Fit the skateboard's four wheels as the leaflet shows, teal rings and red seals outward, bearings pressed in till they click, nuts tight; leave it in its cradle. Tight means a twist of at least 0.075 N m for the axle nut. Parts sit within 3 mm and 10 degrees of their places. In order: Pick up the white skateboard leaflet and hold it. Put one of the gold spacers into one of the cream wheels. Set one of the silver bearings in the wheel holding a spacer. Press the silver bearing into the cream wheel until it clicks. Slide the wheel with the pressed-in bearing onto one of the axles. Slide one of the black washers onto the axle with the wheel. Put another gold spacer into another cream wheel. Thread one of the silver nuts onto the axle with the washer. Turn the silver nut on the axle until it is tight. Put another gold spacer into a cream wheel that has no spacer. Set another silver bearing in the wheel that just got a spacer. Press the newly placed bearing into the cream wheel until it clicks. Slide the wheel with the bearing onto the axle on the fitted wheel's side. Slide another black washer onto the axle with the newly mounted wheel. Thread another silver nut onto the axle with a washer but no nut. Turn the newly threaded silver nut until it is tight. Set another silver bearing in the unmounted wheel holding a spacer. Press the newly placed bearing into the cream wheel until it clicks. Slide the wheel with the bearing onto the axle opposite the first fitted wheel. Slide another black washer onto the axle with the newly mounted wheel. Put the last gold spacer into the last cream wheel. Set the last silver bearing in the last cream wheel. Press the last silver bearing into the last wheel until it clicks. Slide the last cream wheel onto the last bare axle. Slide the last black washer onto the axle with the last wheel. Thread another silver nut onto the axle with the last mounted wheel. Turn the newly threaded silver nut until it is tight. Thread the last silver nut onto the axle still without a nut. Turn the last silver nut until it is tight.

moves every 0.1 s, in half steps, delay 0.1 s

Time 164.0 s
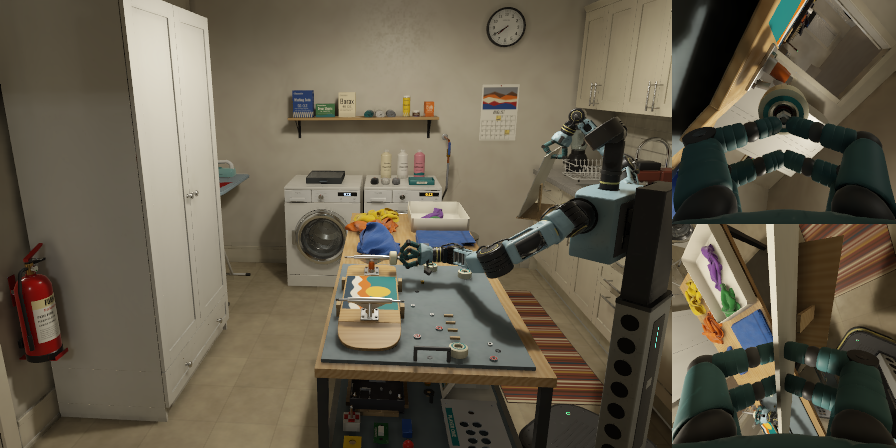C516 R746585821464590524575543451000t519493607i519506608m481506608r481493608e805591772 L557659704400500510495413451003t519509609i519490609m481495608r481505607e625638625

Ri500487490 L497524498349500514500
L496524492347500513500
L499522487347500513500
L500520483357500513500
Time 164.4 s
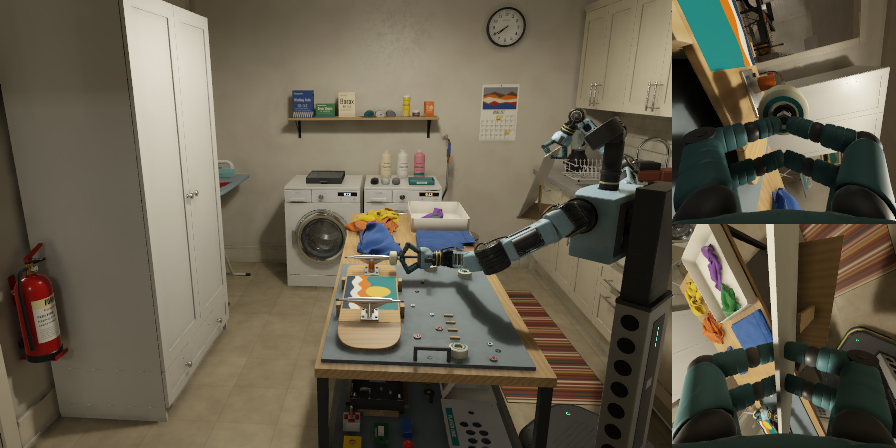C516 R746585821464590524575543451000t519493607i519506608m481506608r481493608e805591772 L557663704401500510505410544003t519509609i519490609m481495608r481505607e624636628

L502514484397500510500
L503506490
L502502494479500502500
hold
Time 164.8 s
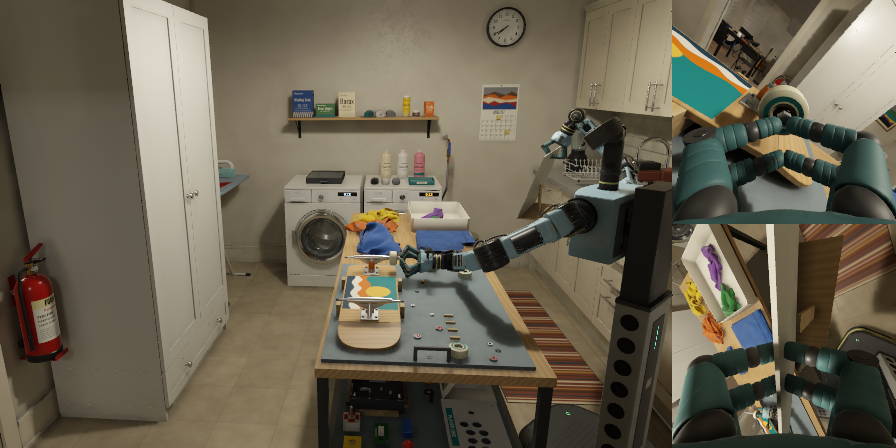C516 R746585821464590524575543451000t519493607i519506608m481506608r481493608e806591772 L557665703401500510508439578003t519509610i519490609m481495608r481505607e623634628

hold
hold
L500498497t500496498i500507495m500504497r500496497
L497498498504500498500t500501500i500501500m500499500r500499500
L497498498514500498500t500502500i500498500m500498500r500502500e498496506
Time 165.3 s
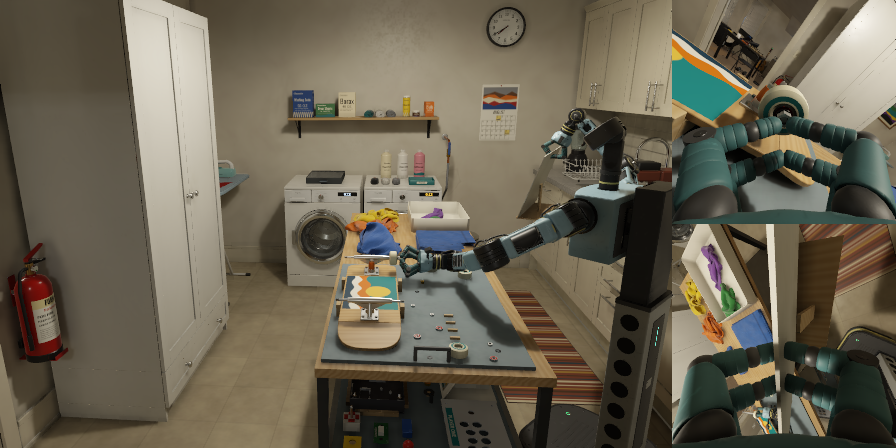C516 R746585821464590524575543451000t519493607i519506608m481506608r481493608e805591772 L557665703401500510508439579003t519509610i519490609m481494608r481506608e623634628

L497496500530500497500t500505500i500495500m500496500r500504500
L498490503568500495500t500509500i500490500m500491500r500510500
L500486507606500490500t500509500i500490500m500491501
L501480506634500488500t500504500i500495500r500508501
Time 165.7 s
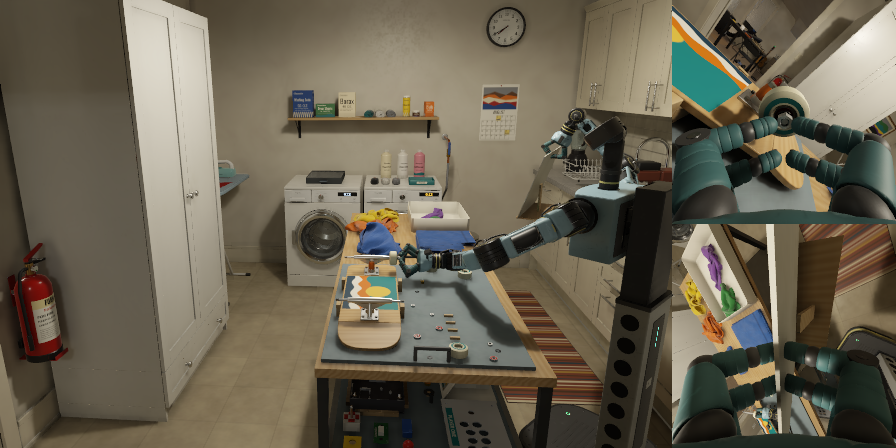C516 R746585821464590524575543451000t519493607i519506608m481506608r481493608e806591772 L557664703401500510507423563015t519516610i519485609m481489608r481511608e623634628

L502476504645500486500i500499500
L501474498650500487500
L502474494651500486500
L501478488651500486500m500499500
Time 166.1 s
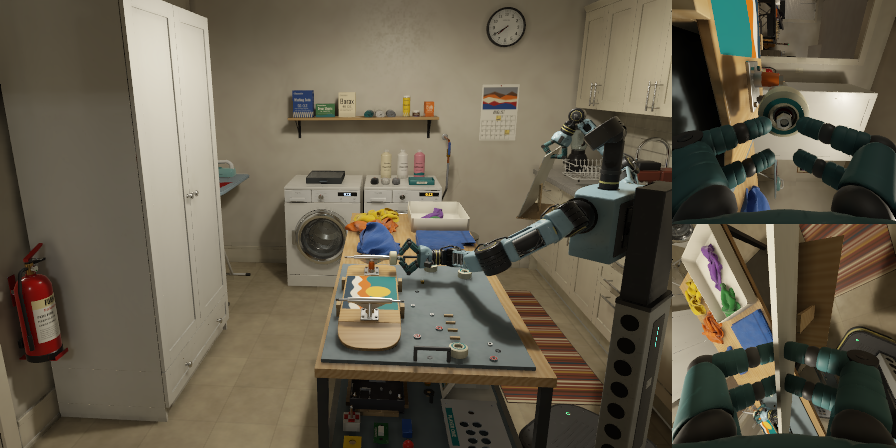C516 R746585821464590524575543451000t519493607i519506608m481506608r481493608e806591772 L557660704401500510498403477020t519518609i519482609m481484609r481517609e625637626

L499480484651500486500e507510483
L498482482650500487500i500501500
L496484478650500487500
L499490474650500487500
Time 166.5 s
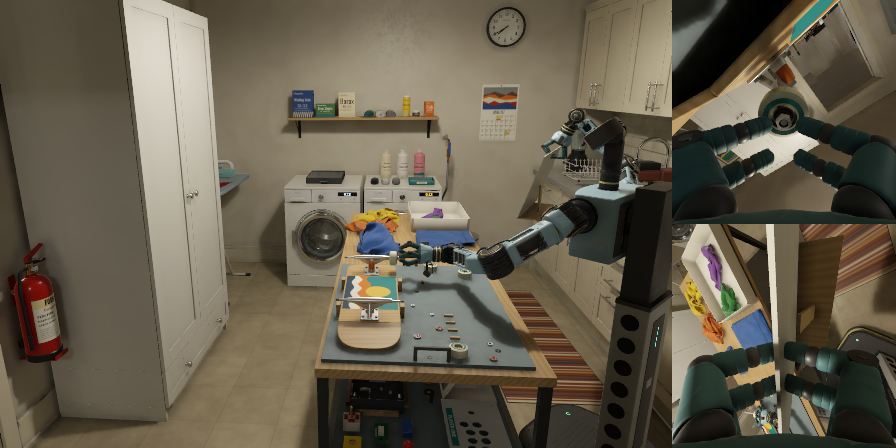C516 R746585821464590524575543451000t519493607i519506608m481506608r481493608e805591772 L557657702401500510492444417020t519518609i519482609m481483609r481517609e626639624

L499496474650500487500
L499502474650500487500
L499506474651500486500
L499510477651500486500e519522484
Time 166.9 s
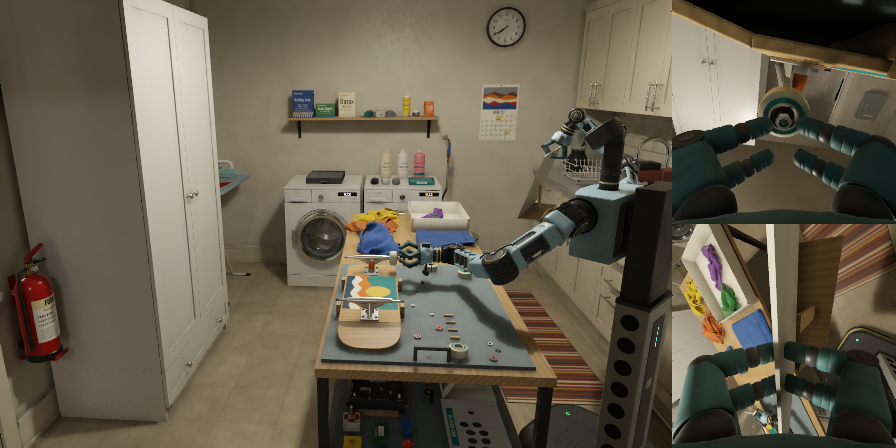C516 R746585820464590524575543451000t519493607i519506608m481506608r481493608e805591772 L556657699401500510490526404019t519518609i519483609m481483609r481517609e628642620

L500514480651500486500
L500516483650500487500
L501520486650500487500
L501522491650500487500
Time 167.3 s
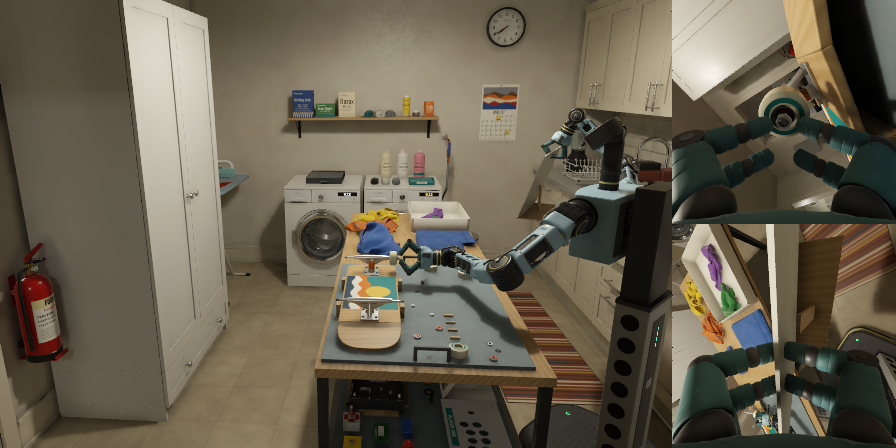C516 R746585821464590524575543451000t519493607i519506608m481506608r481493608e805591772 L556659696401500510497594466019t519518609i519483609m481483609r481517609e633647617

L501524496650500487500e533546512
L502524501650500487500e536548519
L501522506651500486500e537548524
L502518511651500486500e541550529
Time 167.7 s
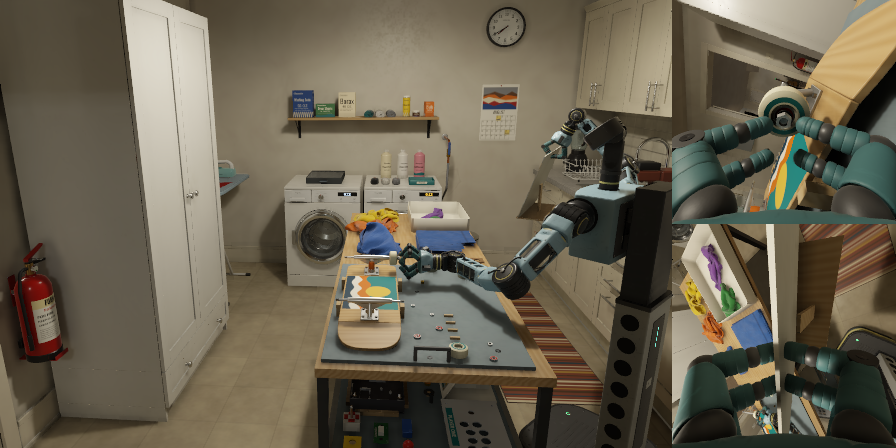C516 R746585821464590524575543451000t519493607i519506608m481506608r481493608e805591772 L556663696401500510505587548019t519518609i519483609m481483609r481517609e639655619

L503514512643500487500e540546534
L503510510603500490500
hold
L502502501521500498500
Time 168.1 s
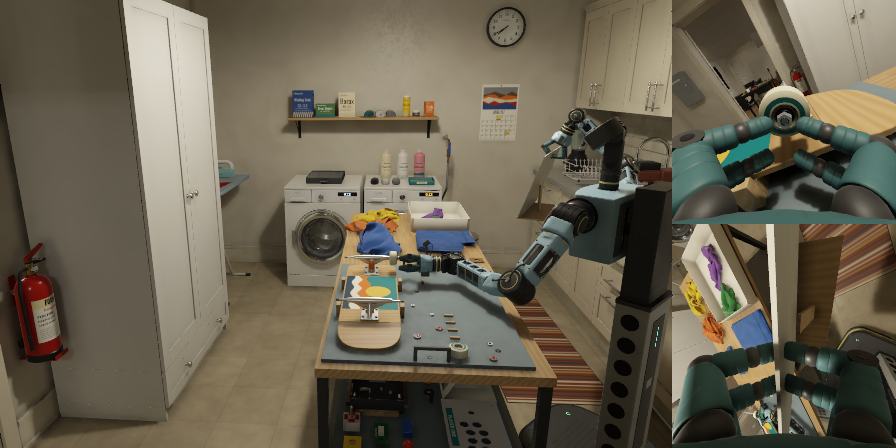C516 R746585821464590524575543451000t519493607i519506608m481506608r481493608e805591772 L556665698401500510510542590019t519518609i519483609m481483609r481517609e643660623

L501498498
hold
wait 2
Lt500495500i500505500m500505500r500495500
hold
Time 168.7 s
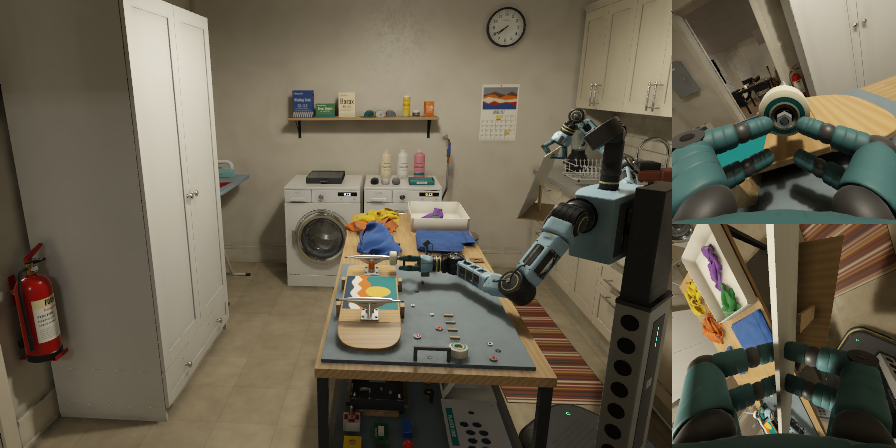C516 R746585821464590524575543451000t519493607i519506608m481506608r481493608e805591772 L556665698401500510510538592019t519518609i519483609m481483609r481517609e644661623

Lt500495500i500505500m500505500
Lt500495500i500505500m500505500r500495500
Lt500495500i500505500m500505500r500495500
Lt500495499i500505500m500505500r500495500
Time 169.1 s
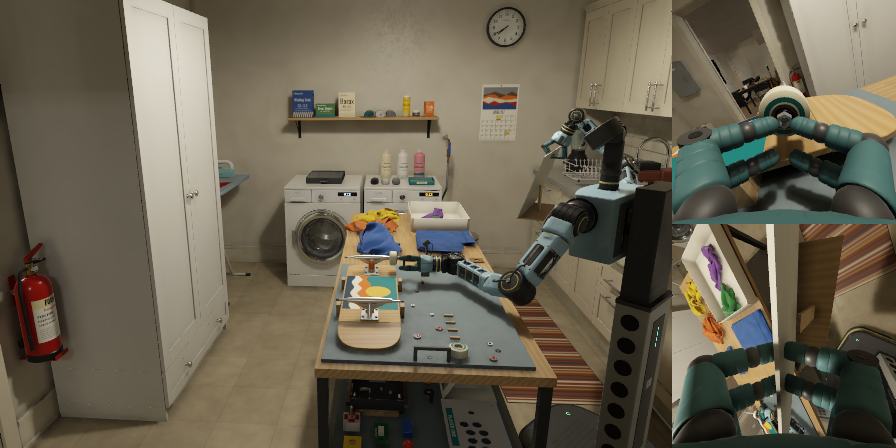C516 R746585821464590524575543451000t519493607i519506608m481506608r481493608e805591772 L556665698401500510510538592007t519512610i519489609m481489609r481511609e644661623

Lt500500499i500500499m500505500r500495500
Lm500505500r500495500
Lt500498499i500503498m500501499r500499499
Lt500495497i500507496m500505496r500496496
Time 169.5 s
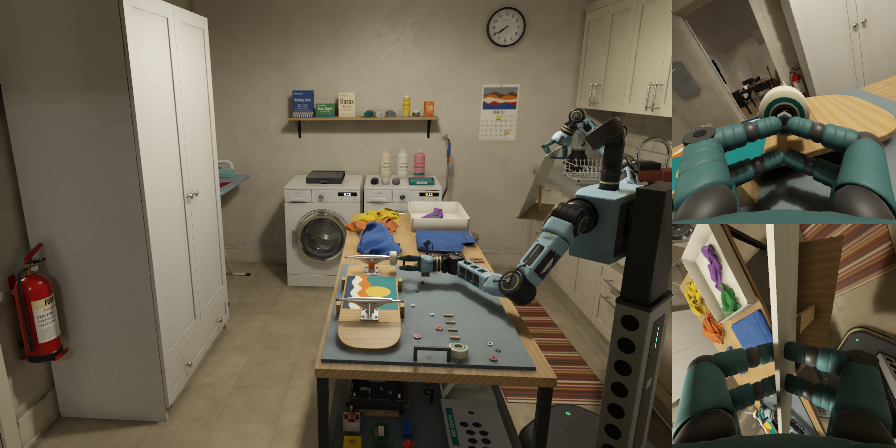C516 R746585821464590524575543451000t519493607i519506608m481506608r481493608e805591772 L556665698401500510510538592004t519510609i519490608m481493609r481507609e644661623

Lt500492495i500511493m500508492r500492492
Li500512492m500509492r500491492
L498500496496500502500
L497498493473500503500m500507494r500493494
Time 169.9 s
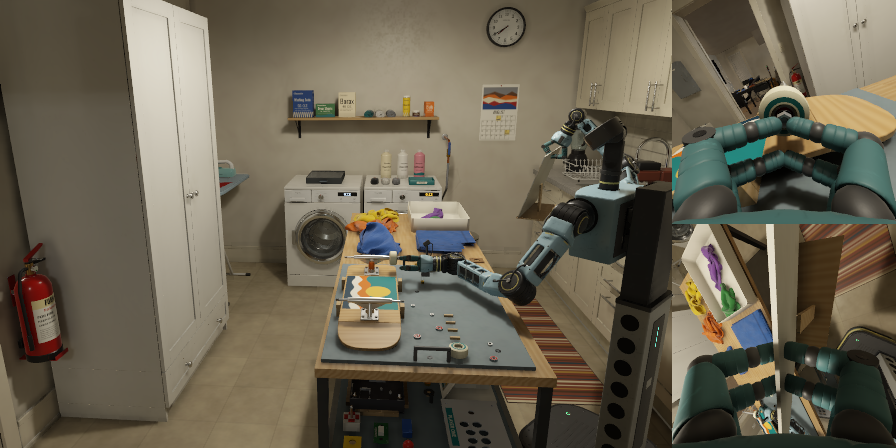C516 R746585821464590524575543451000t519493607i519506608m481506608r481493608e805591772 L556665698401500510510538592003t519510609i519490609m481495607r481506607e644661623

L498494489444500506500
L498490486405498508500
L497486483379498511500e462460478
L496480485363500512500e458452477
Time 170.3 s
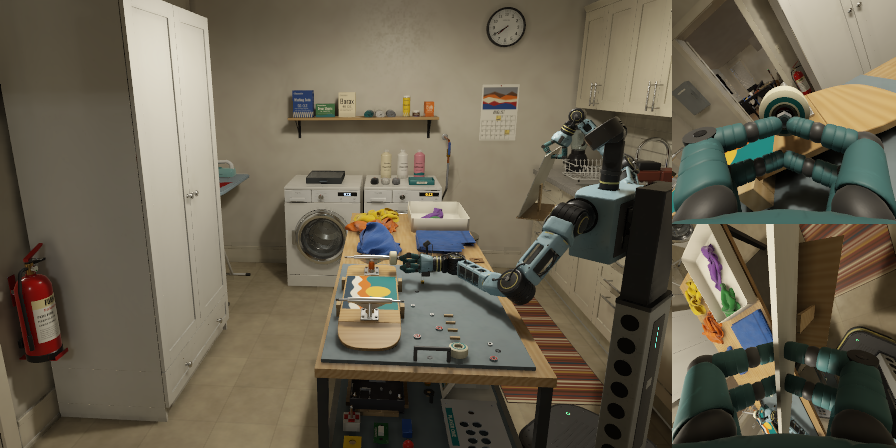C516 R746585821464590524575543451000t519493607i519506608m481506608r481493608e805591772 L556665697401500510507567574003t519510609i519491609m481495607r481506607e641658621

L497478488356500512500e456448478
L497476493353500512500e461450486
L498476496352500514500e463454493
L499476502352500514500e466456500
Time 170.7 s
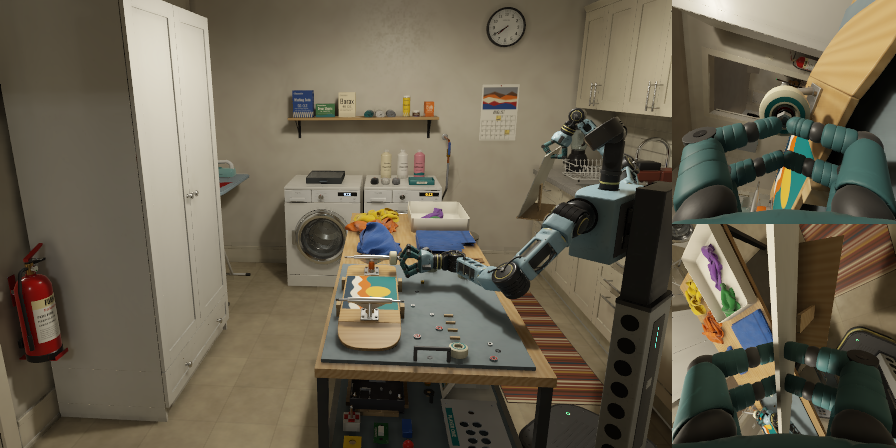C516 R746585820464590524575543451000t519493607i519506608m481506608r481493608e805591772 L556662695401500510501599514003t519510609i519491609m481495607r481506607e636651618

L498478506352500514500
L499482512352498514500
L499484514355498514500
L500488517355500514500
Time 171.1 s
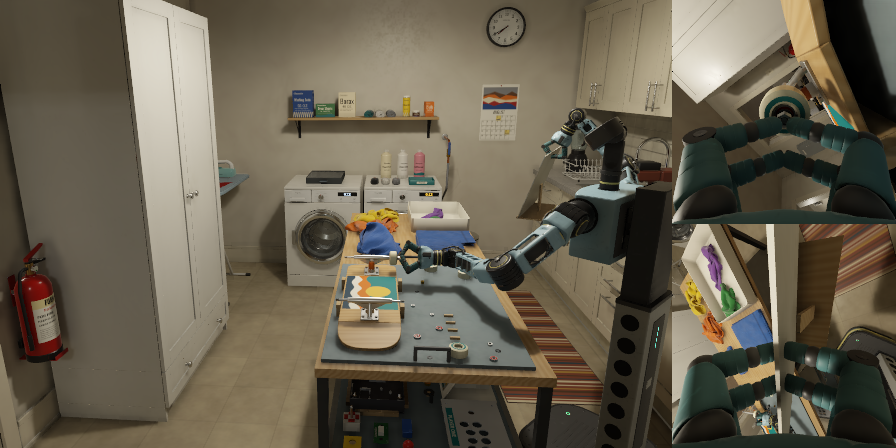C516 R746585820464590524575543451000t519493607i519506608m481506608r481493608e805591772 L556658696401500510493577436003t519510609i519490609m481495607r481506607e631645618

L500494520353500512500
L500498520352500514500
L500502520352500514500
L500508520353500515500
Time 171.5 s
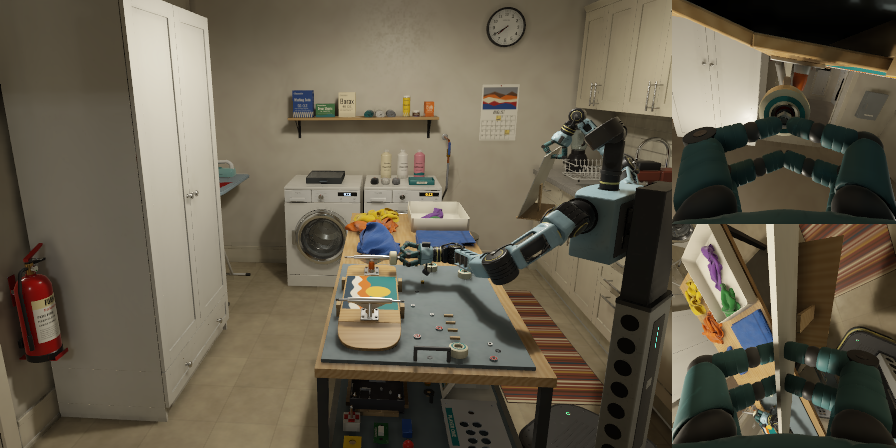C516 R746585821464590524575543451000t519493607i519506608m481506608r481493608e805591772 L557656700401500510490494401003t519510609i519490609m481495607r481506607e627641622

L500512517355500514500
L499516514355500514500e486482527
L499520512355500514500
L498522506353500512500
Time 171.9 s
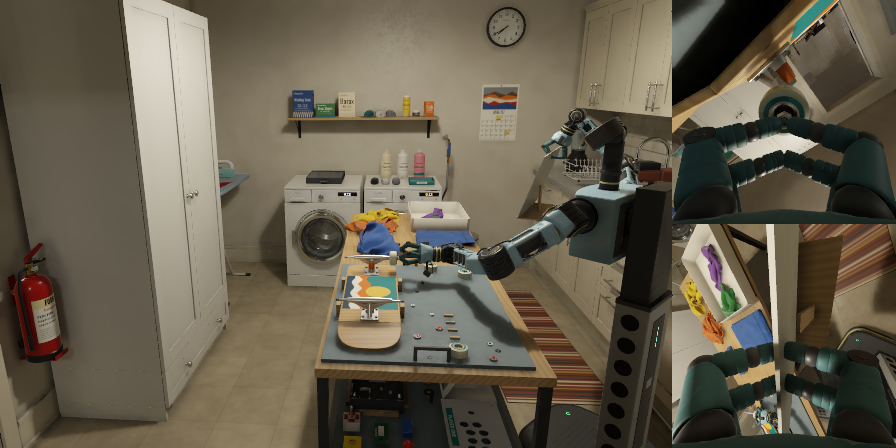C516 R746585821464590524575543451000t519493607i519506608m481506608r481493608e805591772 L557658704400500510494422438003t519510609i519491609m481495607r481506607e625638626

L499524502353500512500
L498524496355500514500
L497524493355500514500
L497522488355500514500
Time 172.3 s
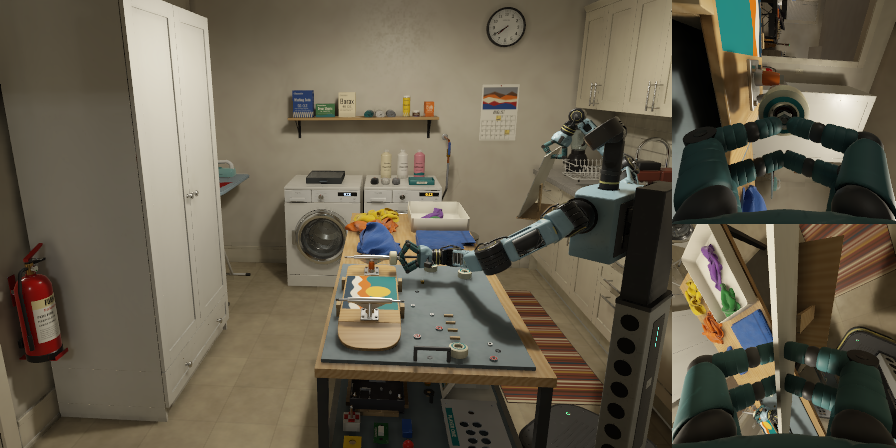C516 R746585821464590524575543451000t519493607i519506608m481506608r481493608e806591772 L557662705400500510502401516003t519510609i519491609m481495607r481506607e624636628

L496518485361500511500
L498512486400500509500
L497506490445500505500
hold
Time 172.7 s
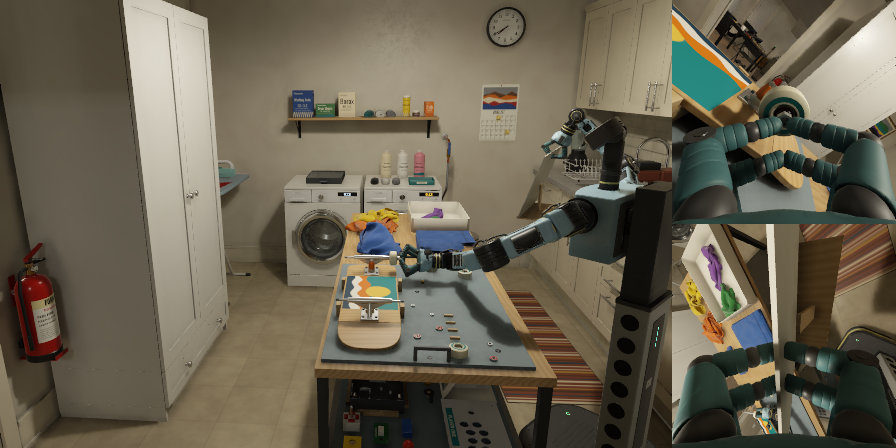C516 R746585821464590524575543451000t519493607i519506608m481506608r481493608e805591772 L557665703400500510508436576003t519510609i519491609m481495607r481506607e623634628

hold
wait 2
Lt500496497i500506495m500504497r500496497
L500500497506500499500t500500501i500501500m500500499r500499500
L498498499516500499500t500502500i500498500m500498500r500502500
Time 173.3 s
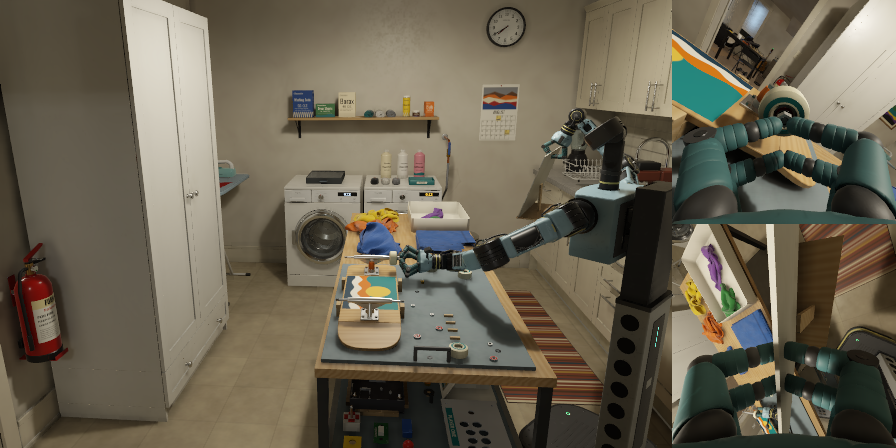C516 R746585821464590524575543451000t519493607i519506608m481506608r481493608e805591772 L557665703400500510508439579003t519510609i519491609m481495607r481506607e623634628

L499496502531500498500t500505500i500495500m500496500r500504500
L499490504569502493500t500509500i500491500m500491500r500509500
L500484507606502490500t500509500m500491501r500509501
L503480507635502487500t500504500i500496500
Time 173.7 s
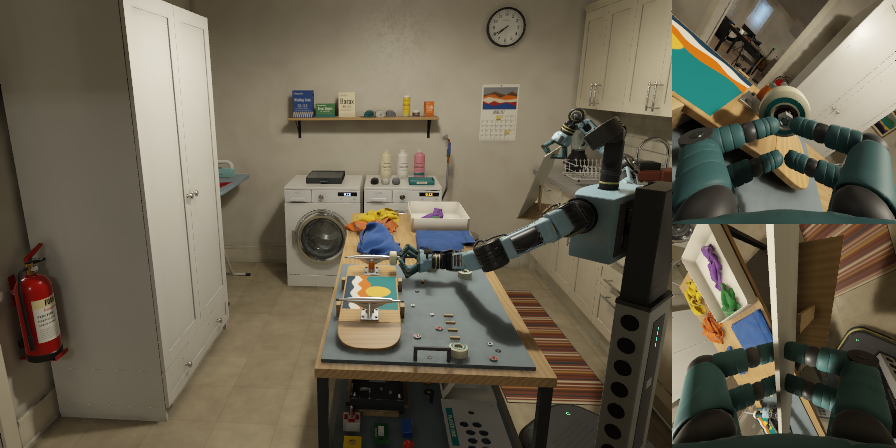C516 R746585821464590524575543451000t519493607i519506608m481506608r481493608e805591772 L556664703400500510507428569011t519514609i519487609m481491607r481509607e623635628

L502478504645500486500m500496501r500504501e506512499
L501476498650500487500t500498500
L501474496650500487500
L500476490651500486500m500499501r500501501
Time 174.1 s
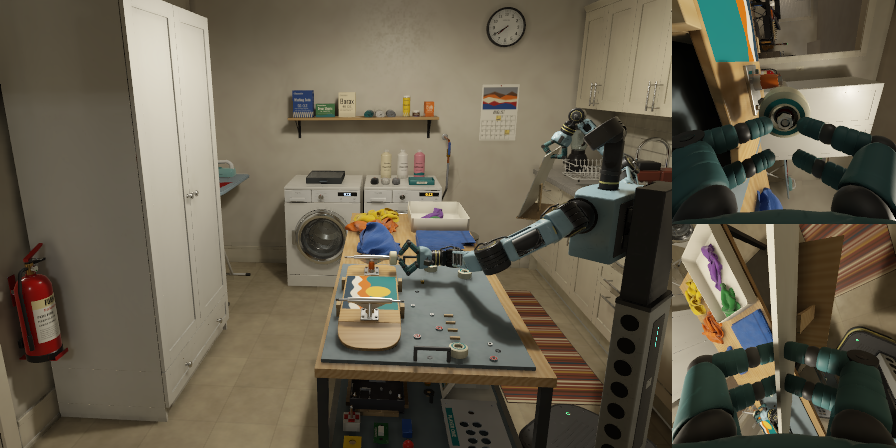C516 R746585821464590524575543451000t519493607i519506608m481506608r481493608e806591772 L557661705401500510500400498020t519518609i519483609m481484608r481516608e624637627

L499478484651500486500
L500482480651500486500
L499486477650500487500
L499490474650500487500
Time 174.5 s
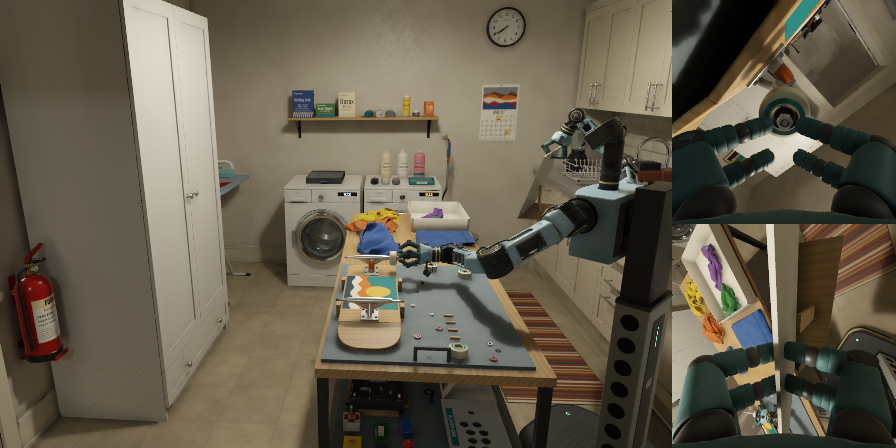C516 R746585821464590524575543451000t519493607i519506608m481506608r481493608e806591772 L556657702401500510491444417019t519517609i519483609m481483609r481517609e626639623

L499494474650500487500e512514479
L499500474651500486500
L499504474651500486500
L499510477651500486500
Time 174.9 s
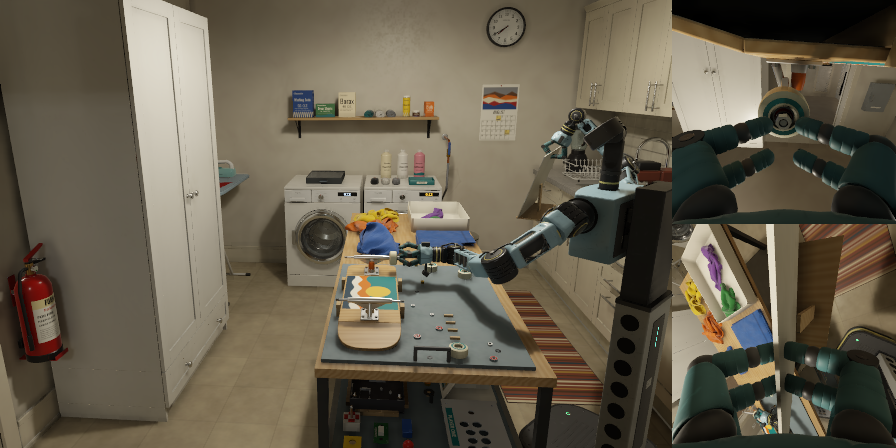C516 R746585821464590524575543451000t519493607i519506608m481506608r481493608e805591772 L556657699401500510490516402019t519517609i519483609m481483609r481517609e628641620

L498514479650500487500
L500518483650498487500
L501522486650500487500e527536500
L501524491650500487500e529540504
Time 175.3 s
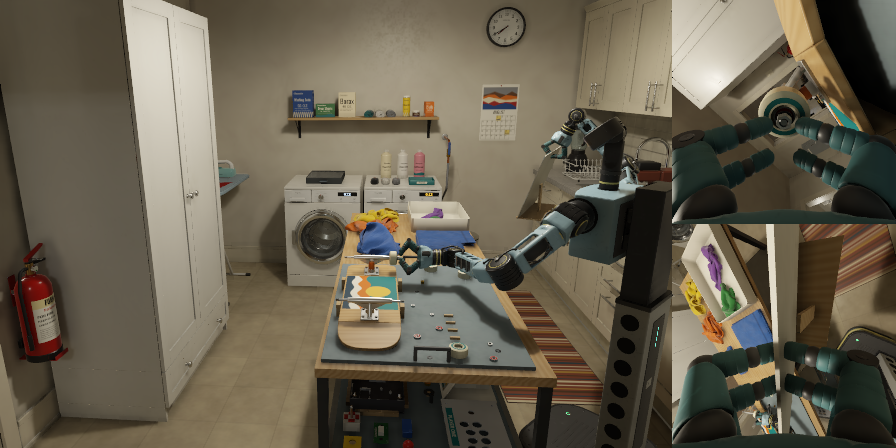C516 R746585820464590524575543451000t519493607i519506608m481506608r481493608e805591772 L556659696401500510496590456018t519517609i519483609m481483609r481517609e633648618

L501524496650500487500e532542511
L502522501651500486500e536548519
L501520506651500486500e540550524
L502518511651500486500e541552529
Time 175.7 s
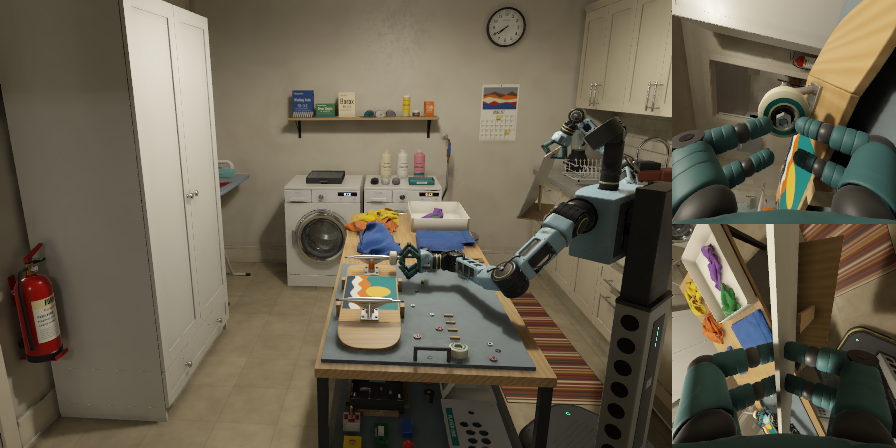C516 R746585820464590524575543451000t519493607i519506608m481506608r481493608e805591772 L556663696401500510504592539018t519517609i519483609m481483609r481517609e638655619

L502516514643500487500e540548534
L503510510602500492500e529534528
L502506504557498497500e517518517
hold
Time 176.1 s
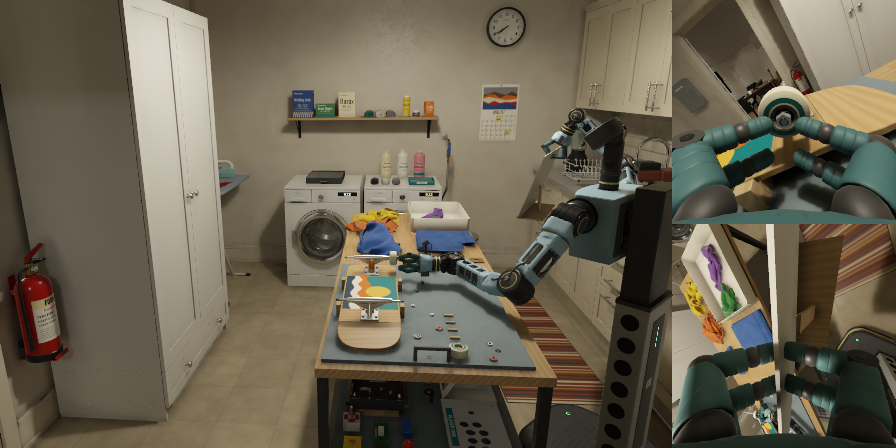C516 R746585821464590524575543451000t519493607i519506608m481506608r481493608e805591772 L556666698401500510509543590018t519517609i519483609m481483609r481517609e644661623

hold
hold
hold
Ri500487489 Lt500495500i500505500m500505500r500495500
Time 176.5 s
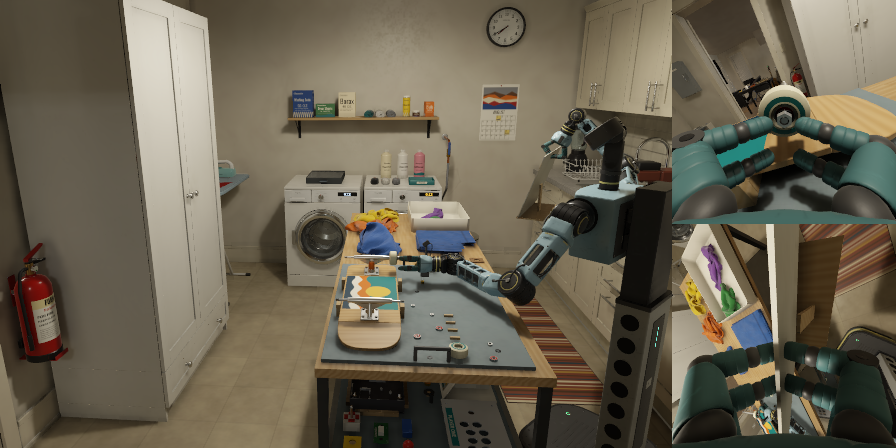C516 R746585821464590524575543451000t519493607i519506608m481506608r481493608e805591772 L556666698400500510509538592018t519517609i519483609m481483609r481517609e644661624

hold
Lt500495500i500505500m500505500r500495500
Lt500495500i500505500m500505500r500495500
Lt500495500i500505500m500505500r500495500
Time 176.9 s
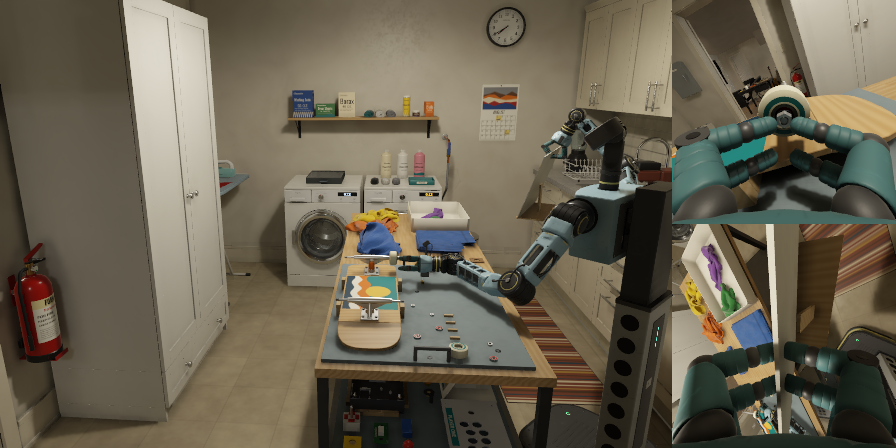C516 R746585821464590524575543451000t519493607i519505607m481506608r481493608e805591772 L556666698400500510509538592010t519513609i519487609m481487609r481513609e644661624

Lt500499500i500505500m500505500r500495500
Lt500501500i500499500m500505500r500495500
Lt500500499i500501500m500503500r500497500
Lt500496498i500504497m500503497r500497497
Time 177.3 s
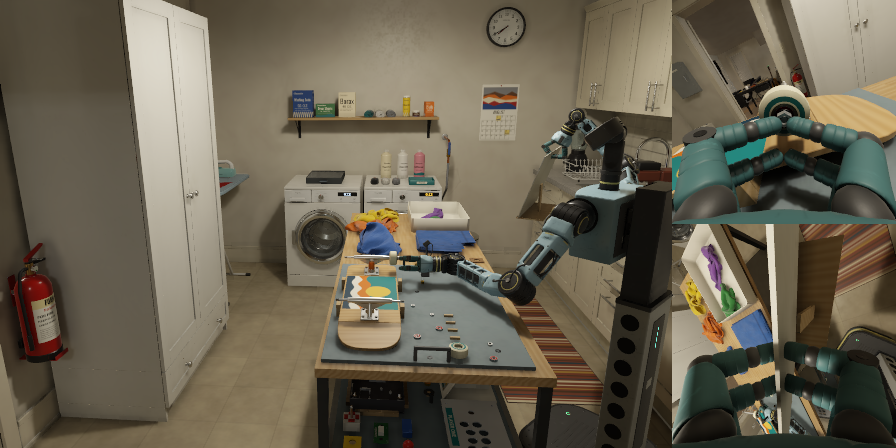C516 R746585821464590524575543451000t519493607i519505607m481506608r481493608e805591772 L556666698400500510509538592004t519510609i519490609m481492609r481508609e644661624

Lt500493496i500509494m500507494r500494494
Lt500492495i500511492m500509491r500491491
Lm500508493r500492493
L499498494487500501500
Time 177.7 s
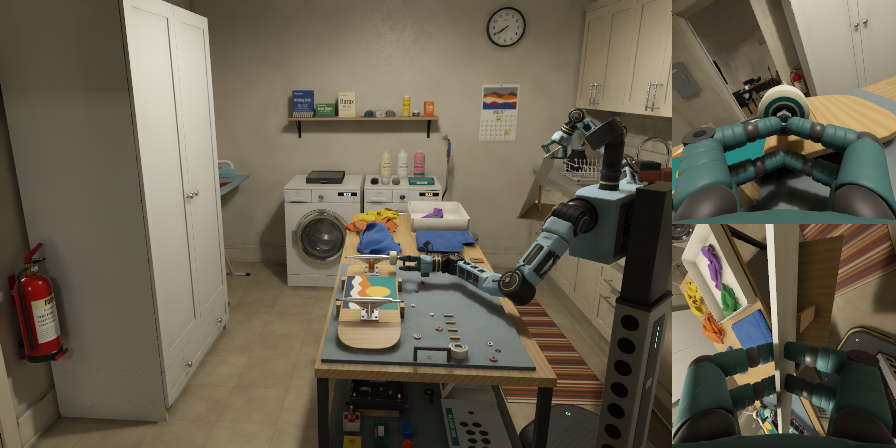C516 R746585821464590524575543451000t519493607i519505607m481506608r481493608e805591772 L556666698400500510509538592003t519510609i519490609m481495607r481506607e644661624

L499496492460500504500
L497492488424500507500
L496486485391500510500
L496482485369500511500e460454476
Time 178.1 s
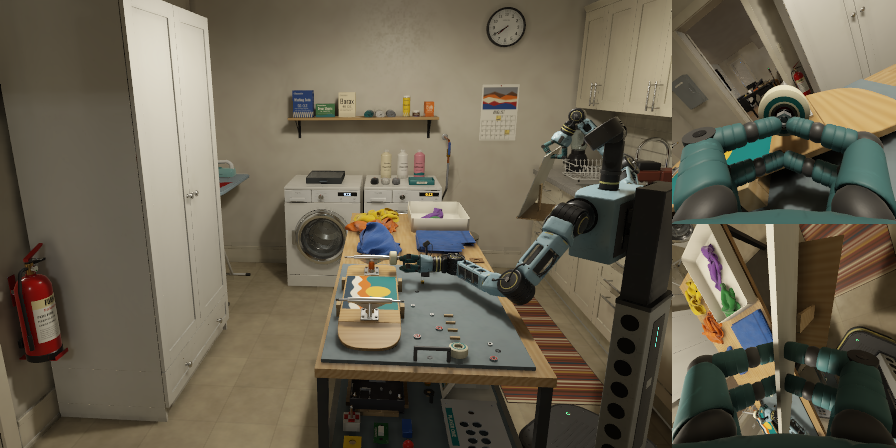C516 R746585821464590524575543451000t519493607i519505607m481506608r481493608e805591772 L556665697400500510508560579003t519509609i519490609m481495607r481505607e642658621

L498478486359500511500e458450477
L499476492355500514500e458448482
L498476496353500512500e463452490
L499476502353500512500e465456497
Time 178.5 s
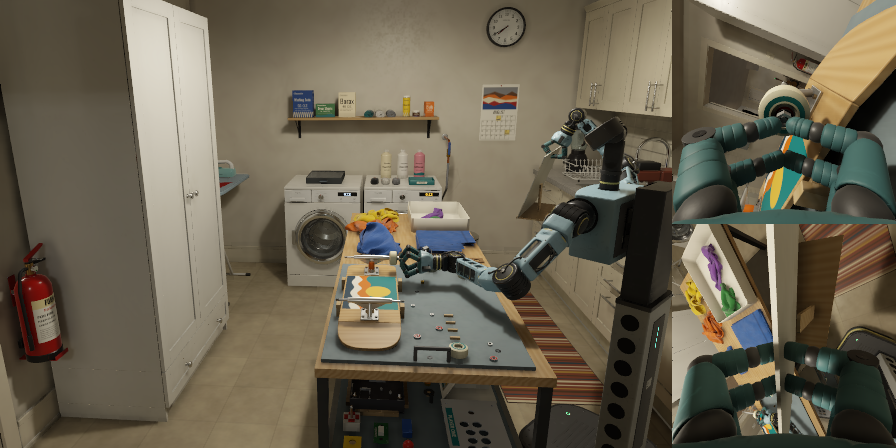C516 R746585820464590524575543451000t519493607i519505607m481506608r481493608e805591772 L556662695401500510502597524003t519509609i519490609m481495607r481505607e636652618

L498478506353500512500e468460504
L499480512352500514500e471464509
L499482514353500515500
L500488517353500515500
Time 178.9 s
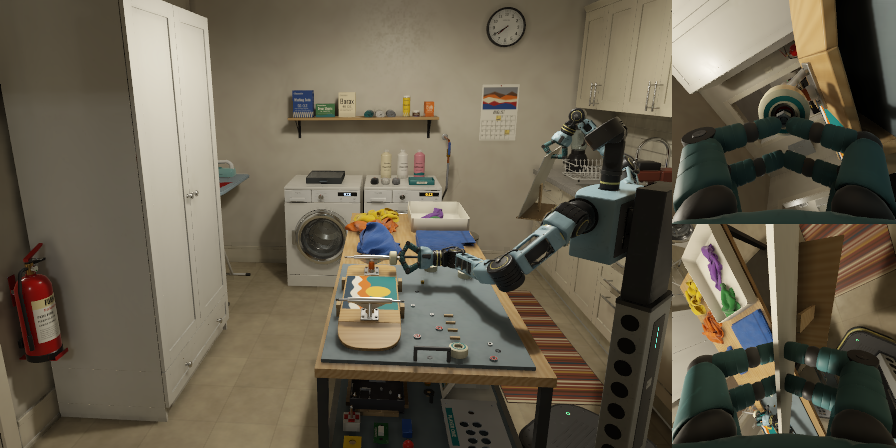C516 R746585820464590524575543451000t519493607i519505607m481506608r481493608e805591772 L556658696401500510494577436003t519509609i519490609m481495607r481505607e630644618

L500492520355500514500
L501498523353498512500
L501502523353498512500
L501508523352500514500
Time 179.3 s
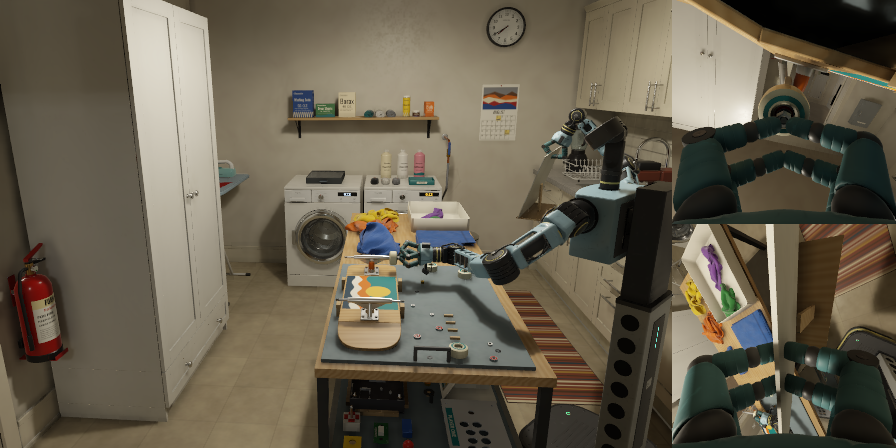C516 R746585821464590524575543451000t519493607i519505607m481506608r481493608e805591772 L556656700400500510490505401003t519509609i519490609m481495607r481505607e627641622

L500512520352500514500
L500516517353502512500
L499520514353500512500
L499524509355500514500e488484521
